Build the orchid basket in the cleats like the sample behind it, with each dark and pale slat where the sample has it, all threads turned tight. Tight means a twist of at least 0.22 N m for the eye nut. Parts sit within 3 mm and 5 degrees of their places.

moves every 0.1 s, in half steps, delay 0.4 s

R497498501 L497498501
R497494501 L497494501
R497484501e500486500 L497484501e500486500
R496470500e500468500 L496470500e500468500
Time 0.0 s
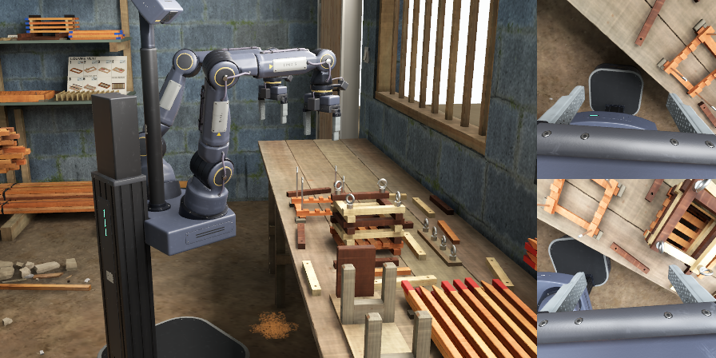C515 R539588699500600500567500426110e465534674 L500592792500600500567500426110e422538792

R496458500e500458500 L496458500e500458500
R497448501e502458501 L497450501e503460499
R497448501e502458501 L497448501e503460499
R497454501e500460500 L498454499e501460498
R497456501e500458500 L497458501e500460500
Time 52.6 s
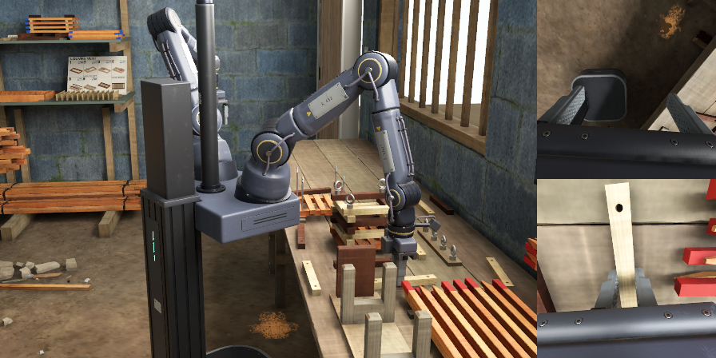C515 R583660598500600500518500402021e564527619 L441598805501600500587499550110e413503741

R487410561500482500500
R485412560502482501500
R485412560502482501500
R485412560500482500500
R486418565500480500500
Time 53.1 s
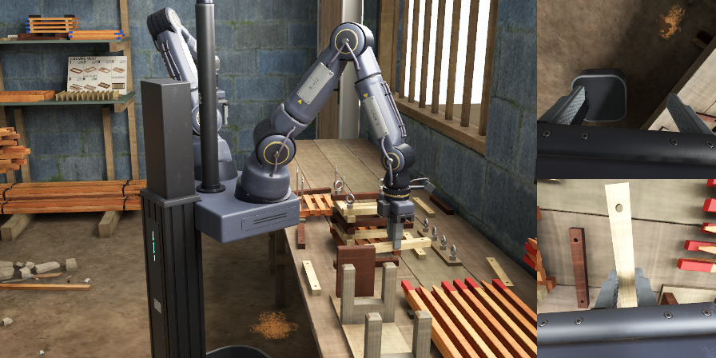C515 R580637611501600500531499405021e545508630 L441598806501600500587499550110e413503741

R485430571500476500500
R482454586500472500500
R479480598501470503500
R479494606501468503500
R480498604500468500500
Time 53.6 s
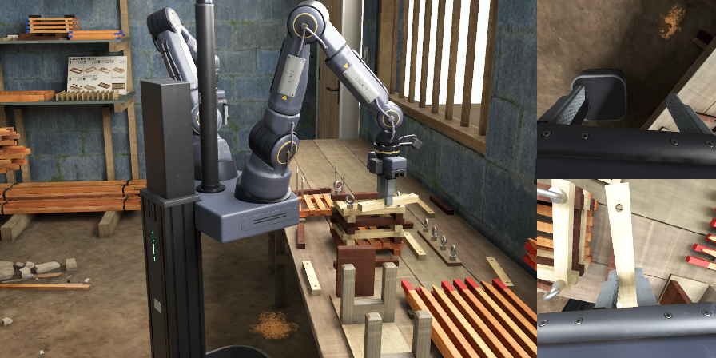C515 R576614628501600500548500412021e519501619 L440598805501600500587499550110e413503741

R479500603501468498500
R478500605503468499500
R478500605502466501500
R478500605502466501500
R478500605502468501500
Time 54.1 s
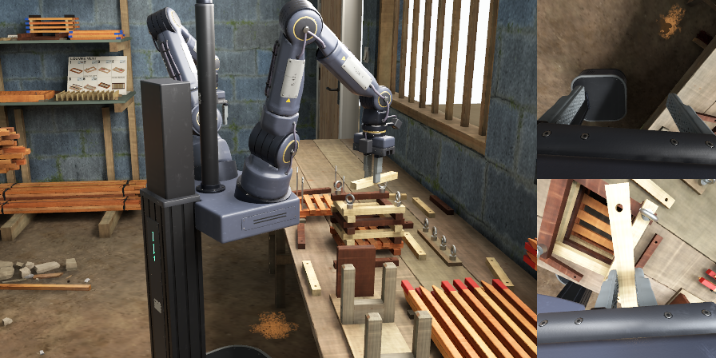C515 R571610655500600499571499430021e522501623 L440598806501600500587499550110e413503741

R479500603502468501500
R479498603503468499500
R479498603503468499500
R479500603502468501500
R479502603500468500500e508512579
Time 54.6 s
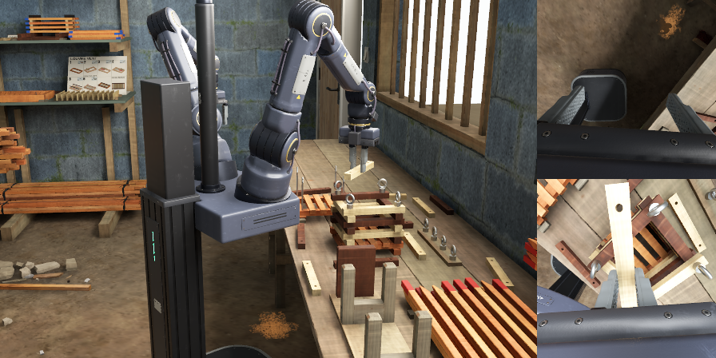C515 R565610684500600499590500455021e529500640 L440598806501600500587499550110e413503741

R479512598501468498500
R479522596503470499500
R481530588502472501500
R484532580500474500500
R488526559501480498500
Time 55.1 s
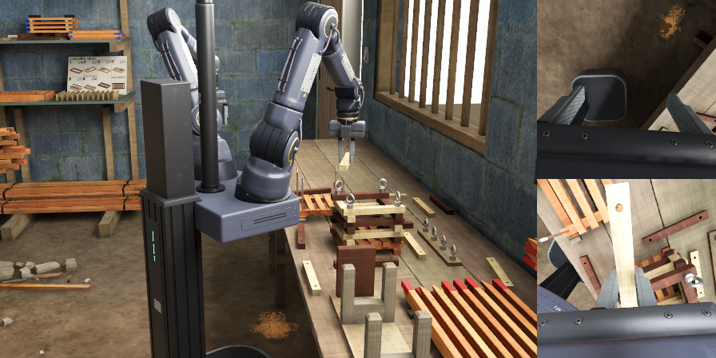C515 R559611712500600499599500485021e532503661 L441598806501600500587499550110e413503741

R490518541503486499500
R494508520
hold
R502498497500500500500
hold
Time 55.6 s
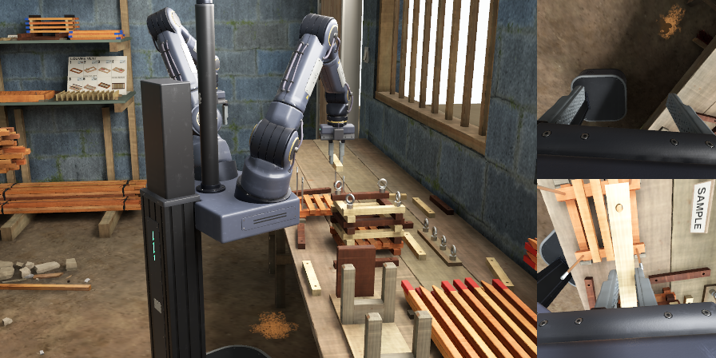C515 R554618734500600500600500508021e535510677 L440598806501600500587499550110e413503741

R501500498
R508502510
R519506522
R525510531
R524514530
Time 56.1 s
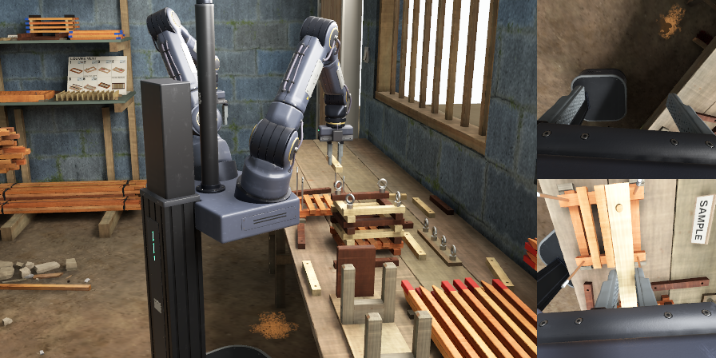C515 R554619736500600500600500510021e535510678 L440598806501600500587499550110e413503741

R516516520
R507518507
R500514500
R499510497
R499512497
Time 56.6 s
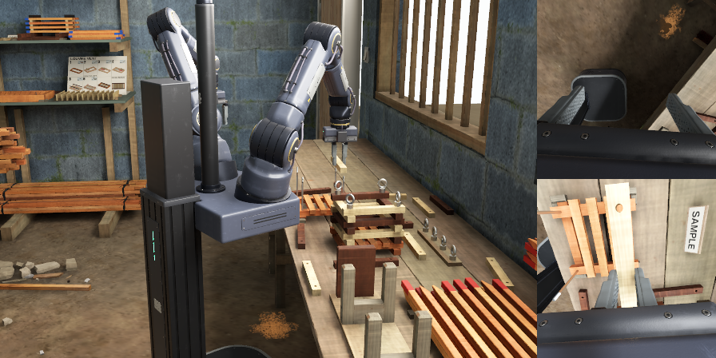C515 R559622743500600500600500510021e538516685 L440598806501600500587499550110e413503741

R499512497
R499508497
hold
hold
hold
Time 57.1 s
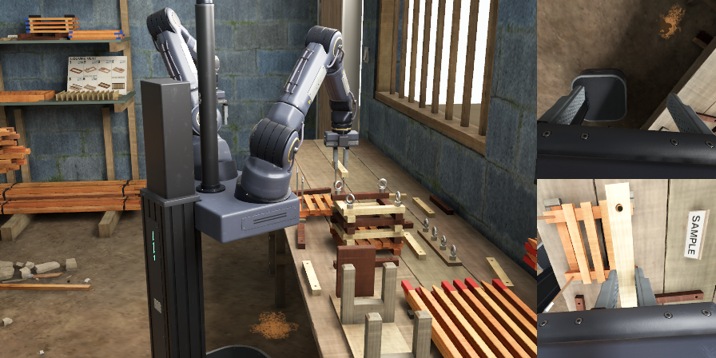C515 R559627743500600500600500510021e539518687 L440598806501600500587499550110e413503741

hold
hold
R500498496
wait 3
R499520497
R499546497
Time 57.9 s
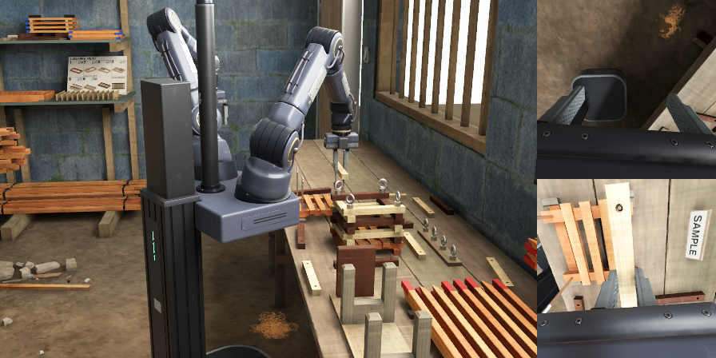C515 R559627743500600500600500510021e539518687 L440598806501600500587499550110e413503741

R499572497
R501584498
R499582497
R499570497
R499554497
R499534497500500500517
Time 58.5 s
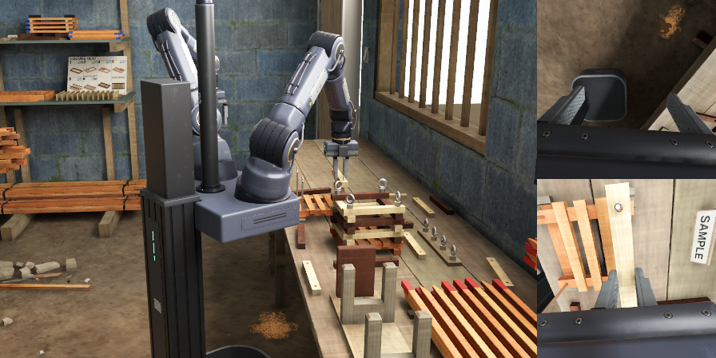C515 R559639743500600500600500510021e542525694 L440598806501600500587499550110e413503741

R499516497
hold
hold
hold
hold
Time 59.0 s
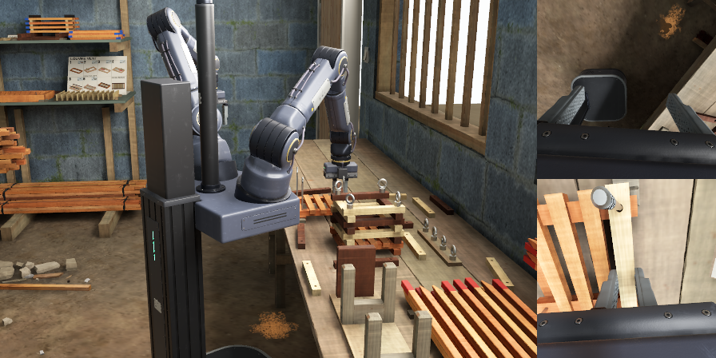C515 R559655743500600499600500510021e545533700 L440598806501600500587499550110e413503741

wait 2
R499472497
R502444497502498501500
R505418492503492499500
R509406487500488500500e485446452
R513396484500484500500
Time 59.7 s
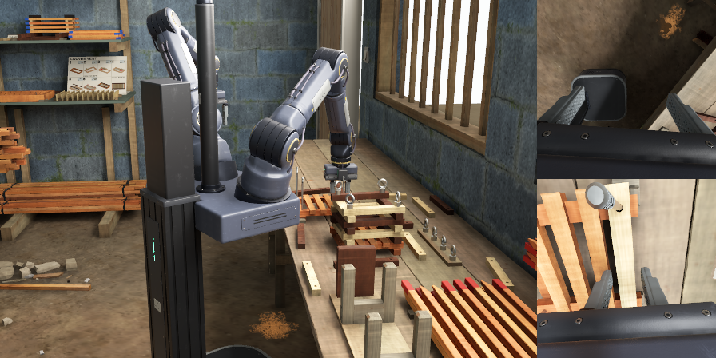C515 R559654743500600499600500510038e544531699 L440598806501600500587499550110e413503741

R519398479500476500500
R535422461500456500500
R550450444500438500500
R558480435499428502500
R561500435498426499500
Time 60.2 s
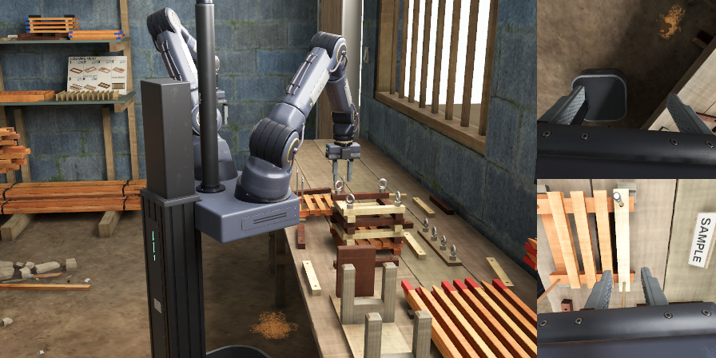C515 R562630741500600501598500520038e542517684 L440598806501600500587499550110e413503741

R562514433500424500500
R562520433500422500500
R561522435500424500500
R558524435500424500500
R556530439500428500500
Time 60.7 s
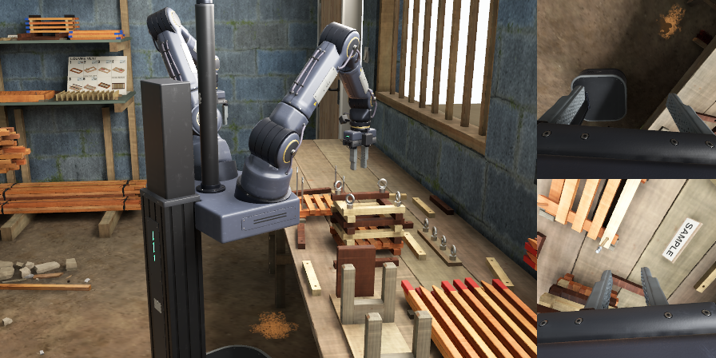C515 R577622726500600500568500573038e552516667 L440598806501600500587499550110e413503741

R550534444501436498500
R536538459501454498500
R520534477500474500500
R508522491500488500500
hold
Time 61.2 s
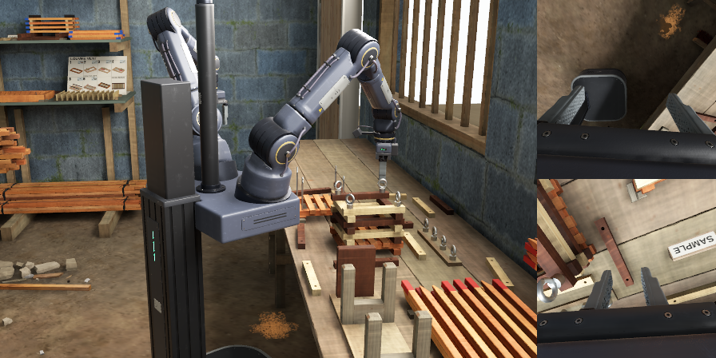C515 R593630709500600500505500600038e563522655 L440598806501600500587499550110e413503741

R498498499
hold
R498502499
R500518500
R501538498
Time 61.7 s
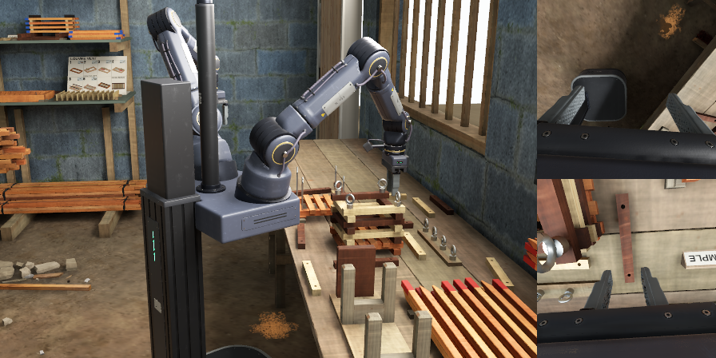C515 R597636705500600500487500599038e566525654 L441598806501600500587499550110e413503741

R504564498
R506580499
R503584499
R500578500
R500560500
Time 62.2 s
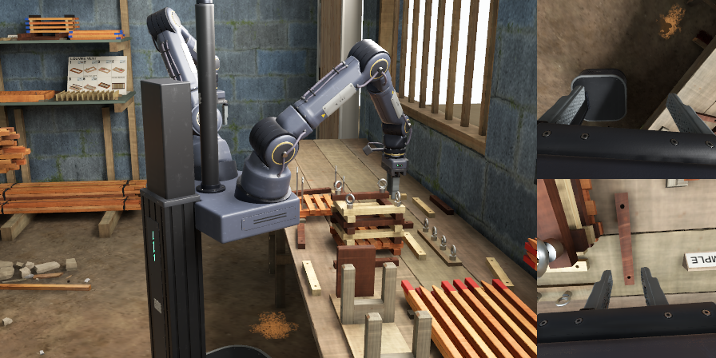C515 R598642705500600500487500599038e570530657 L440598806501600500587499550110e413503741

R498542499e509526523
R501518498
hold
hold
R498498499
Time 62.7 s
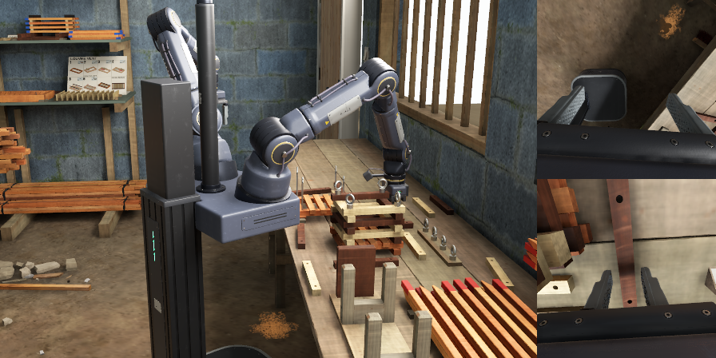C515 R599662705500600500487500599038e575542664 L441598806501600500587499550110e413503741

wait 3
R498500499
hold
hold
R498498499
hold
R498498499500500500462
hold
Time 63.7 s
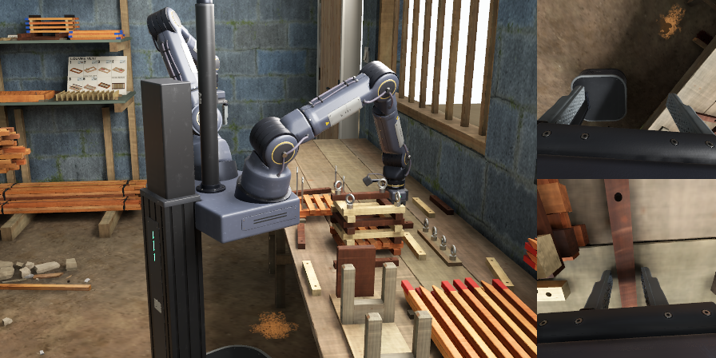C515 R598664705500600500487500599038e575542665 L440598806501600500587499550110e413503741

hold
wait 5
R500476500
R500448500
R498424499
R497410498
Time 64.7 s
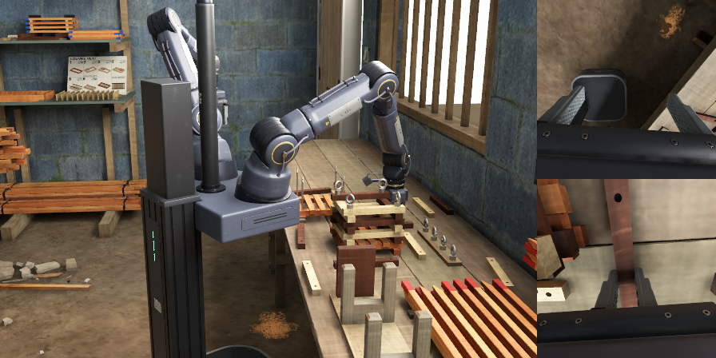C515 R598664705500600500487500599021e575542665 L440598806501600500587499550110e413503741

R497402498
R491400503500506500500
R472406513500518500500
R450418525499532502500
R436430533500542500500
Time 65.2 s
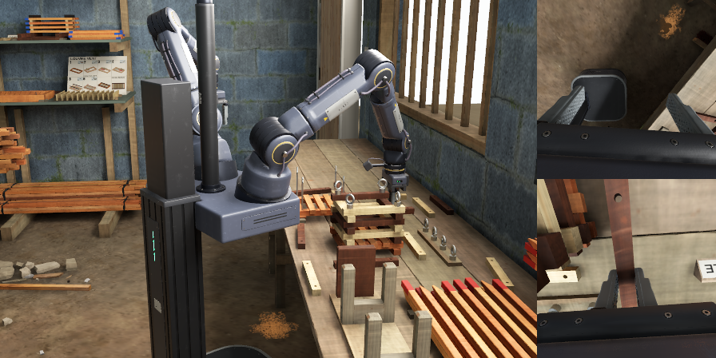C515 R598646705500600500487500599021e569529658 L440598806501600500587499550110e413503741

R427442536500548500500
R418458542499556502500
R414474544499560502500
R409486548500562500500
R409492546500562500500
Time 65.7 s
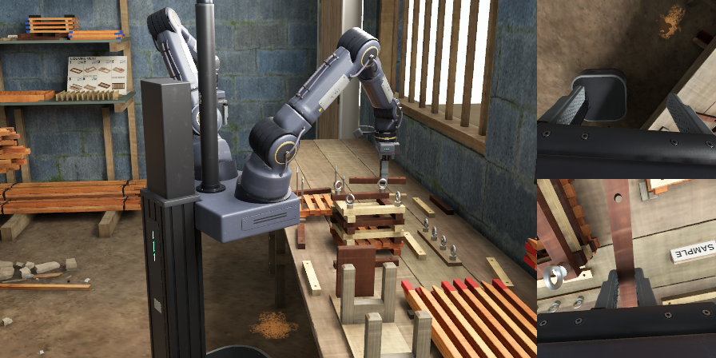C515 R587623711501600500514500599021e556515657 L440598806501600500587499550110e413503741

R406492546500564500500
R407492547502564501500
R411492545502562501500
R410494544500562500500
R416494541500556500500
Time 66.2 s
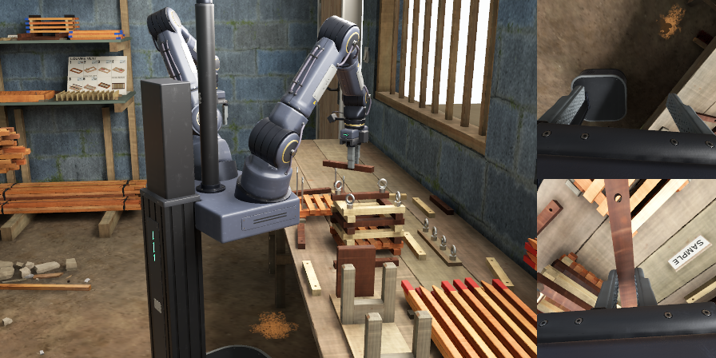C515 R562618724500600500566500575021e544510667 L440598806501600500587499550110e413503741

R422492540502552501500
R443494530502542501500
R459496519500530500500e465498520
R477496509500516500500
hold
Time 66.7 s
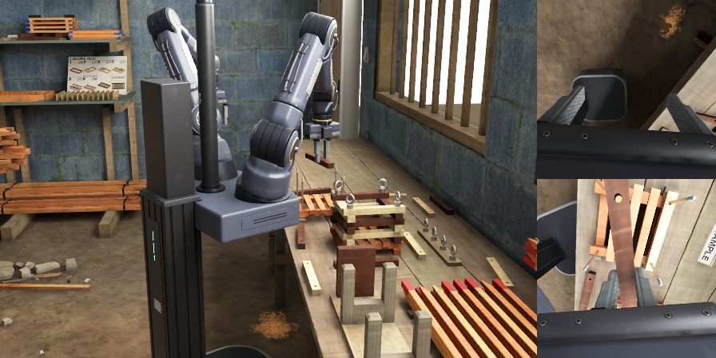C515 R538616737500600500596500528021e530508677 L440598806501600500587499550110e413503741

hold
hold
hold
hold
R500500496
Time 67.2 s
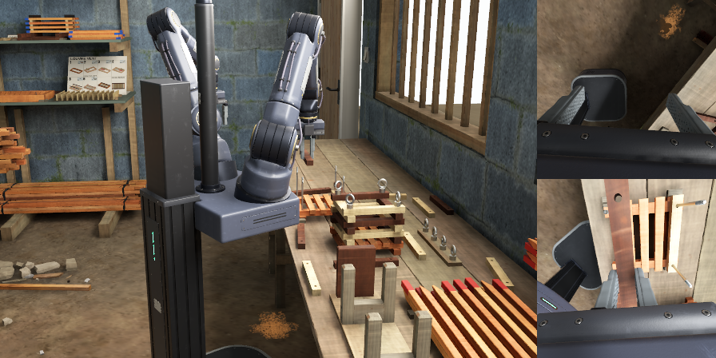C515 R530615741500600500600500510021e525507680 L440598806501600500587499550110e413503741

hold
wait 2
R489508491
R478520486
R474528485
R475530486
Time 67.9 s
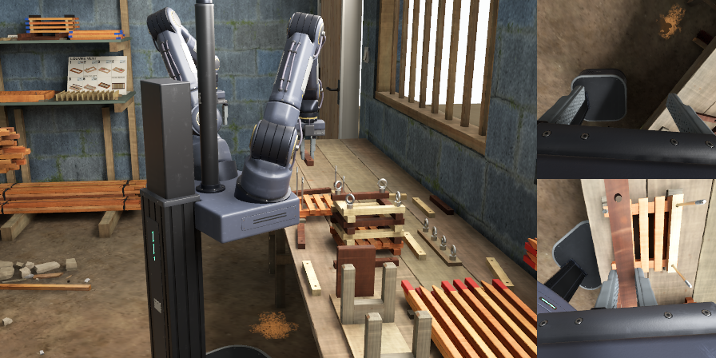C515 R531616741500600500599500510021e525508680 L440598806501600500587499550110e413503741

R483526489
R493522493
R499516494
R499510497
R499510497
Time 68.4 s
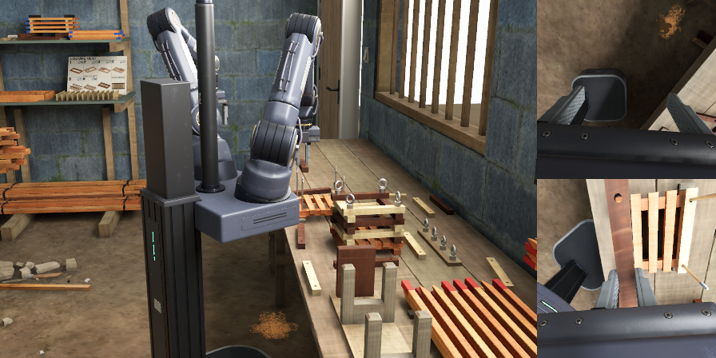C515 R525622738500600500599500510021e523508683 L440598806501600500587499550110e413503741

R499512497
hold
hold
hold
R499522497
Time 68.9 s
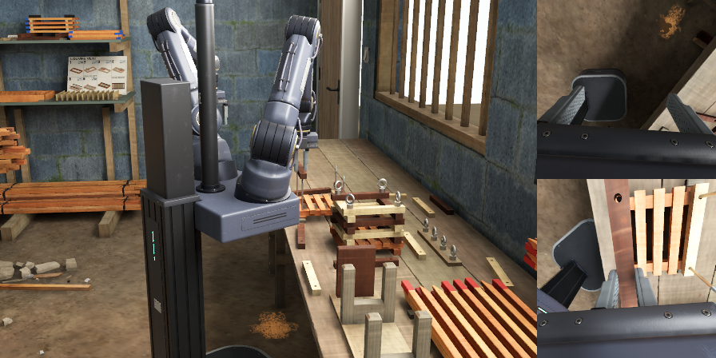C515 R525627738500600500599500510021e524510685 L440598806501600500587499550110e413503741

R499548497
R501570498
R501582498
R499582497
R499570497
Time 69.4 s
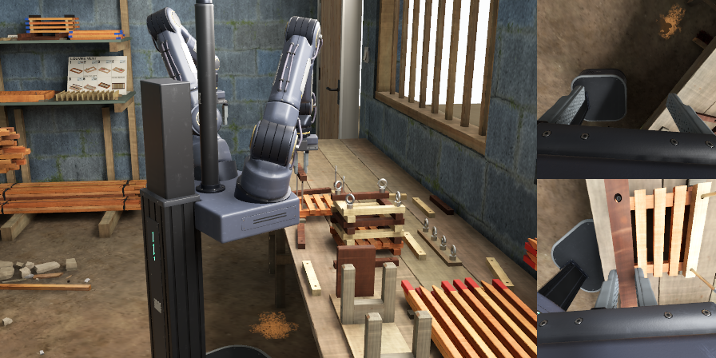C515 R525631737500600500599500510021e524512689 L440598806501600500587499550110e413503741

R499554497
R499534497500500500517
R499516497
hold
hold
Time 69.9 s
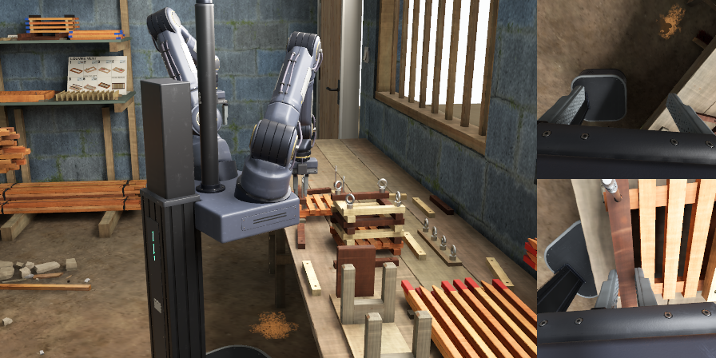C515 R525651737500600500599500510021e525524702 L440598806501600500587499550110e413503741

R499500497
hold
hold
hold
R499472497
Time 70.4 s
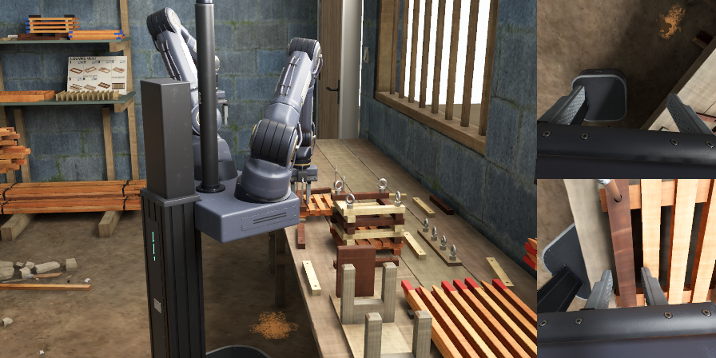C515 R525655738500600500599500510038e525526704 L440598806501600500587499550110e413503741

R502444497502502501500
R504420493502504501500
R508402488500506500500
R511394486500510500500
R519398479500514500500
R538418460498528499500
R557442442498544499500
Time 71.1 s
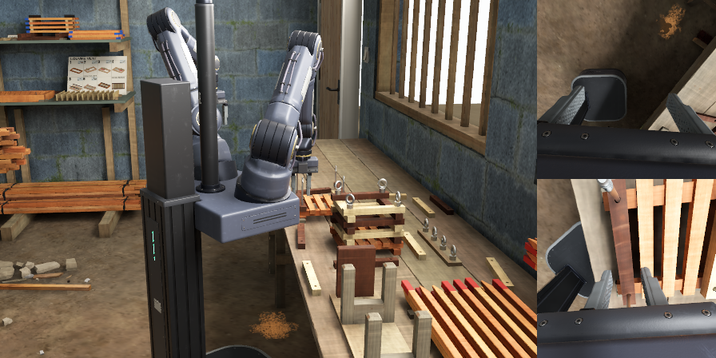C515 R526641737500600500600500508038e525515692 L440598806501600500587499550110e413503741

R572462430500554500500
R575478425500556500500
R578482420500560500500
R577482421500558500500
R579482422500558500500e503490454
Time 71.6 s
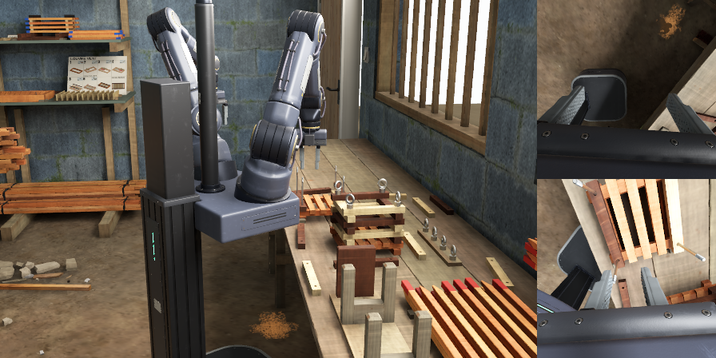C515 R536619727500600500598500481038e526504671 L440598806501600500587499550110e413503741

R576484423498558499500
R577484421498558499500
R580484421500558500500
R577490421500558500500
R580496421498560499500
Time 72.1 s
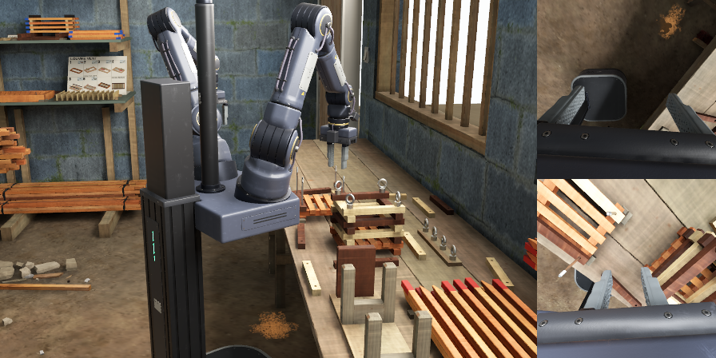C515 R558614706500600501573501432038e529501657 L440598806501600500587499550110e413503741

R580498421498560499500
R576498423500558500500
R576500423500558500500
R580500421498560499500
R579500422498558499500
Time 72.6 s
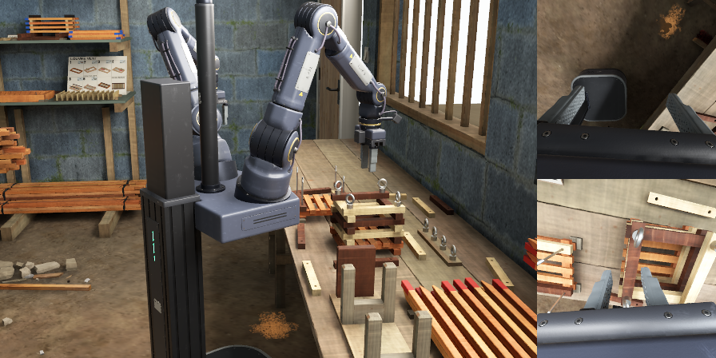C515 R580612685500600500525500403038e533502650 L440598806501600500587499550110e413503741

R578504420499558497500
R573516424501556498500
R574532426500556500500
R571546431500552500500
R567554434499550497500
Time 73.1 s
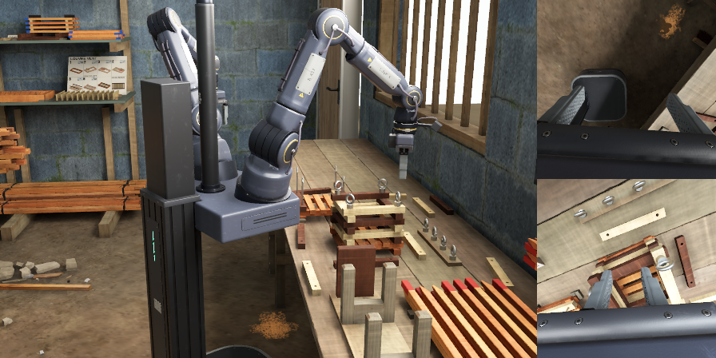C515 R601612664500600500470500405038e542506652 L441598806501600500587499550110e413503741

R565558433499550497500
R564556434500550500500
R564556434500550500500
R567558434499550497500
R567558434499550497500
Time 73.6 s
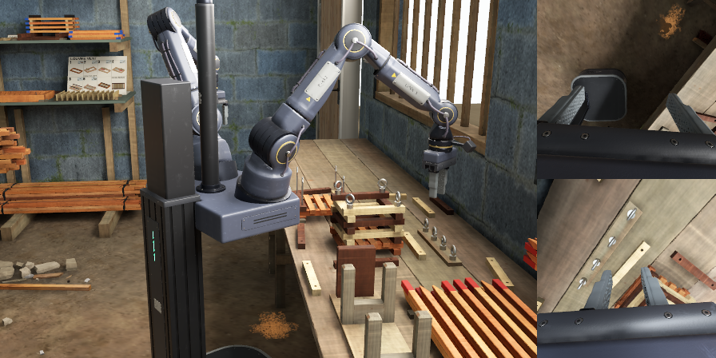C515 R622624645500600500426500432038e561520655 L441598806501600500587499550110e413503741

R566556435501550498500
R562554438501548498500
R555548445498542499500
R545538456498534499500
R531526470501524498500
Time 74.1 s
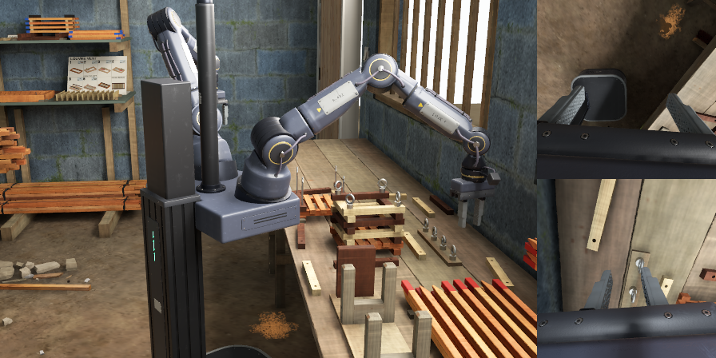C515 R640639627500600500403500474038e579543649 L441598805501600500587499550110e413503741

R515512484501512498500
hold
hold
hold
hold
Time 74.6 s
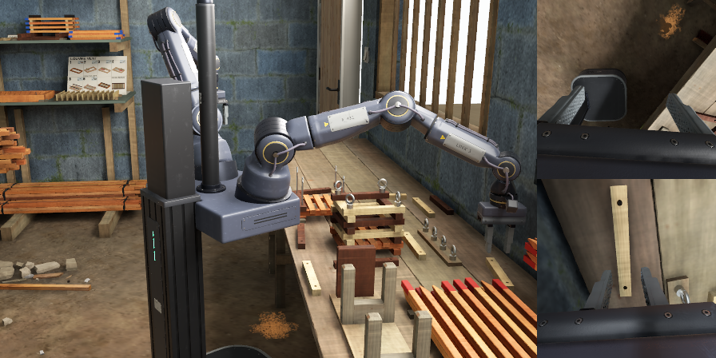C515 R652651615499600500400499506038e586562641 L441598805501600500587499550110e413503741

R498498499
R497498501
hold
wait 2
R497512498
R496530495
